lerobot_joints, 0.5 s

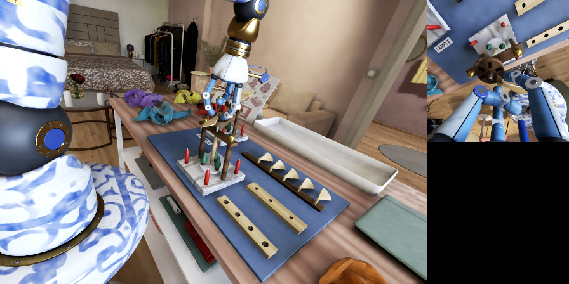R joints -46 15 -45 104 17 70 141, 446 76 234, -7 10 -99, -83 -56 1, 28, tips 0 28 102, 17 9 147, -16 9 147. Torso joints 526. Base. Camera 129 -324 408, 54 70 -47, 82 -55 14
{"j1.pos": -45.7, "j2.pos": 14.8, "j3.pos": -44.9, "j4.pos": 104.4, "j5.pos": 17.0, "j6.pos": 70.0, "j7.pos": 140.8, "grip.pos": 20, "thumb_x.pos": 0.0, "thumb_y.pos": 28.2, "thumb_z.pos": 102.1, "index_x.pos": 17.0, "index_y.pos": 9.3, "index_z.pos": 146.7, "middle_x.pos": -16.5, "middle_y.pos": 9.4, "middle_z.pos": 146.8, "t1.pos": 526.2, "forward.pos": 0.0, "left.pos": 0.0, "turn_left.pos": 0.0}

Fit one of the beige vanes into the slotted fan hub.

{"j1.pos": -47.2, "j2.pos": 13.6, "j3.pos": -45.3, "j4.pos": 105.3, "j5.pos": 15.1, "j6.pos": 68.5, "j7.pos": 143.1, "grip.pos": 20, "thumb_x.pos": 0.0, "thumb_y.pos": 28.9, "thumb_z.pos": 102.5, "index_x.pos": 17.2, "index_y.pos": 8.9, "index_z.pos": 146.7, "middle_x.pos": -16.7, "middle_y.pos": 8.8, "middle_z.pos": 146.9, "t1.pos": 526.2, "forward.pos": 0.0, "left.pos": 0.0, "turn_left.pos": 0.0}
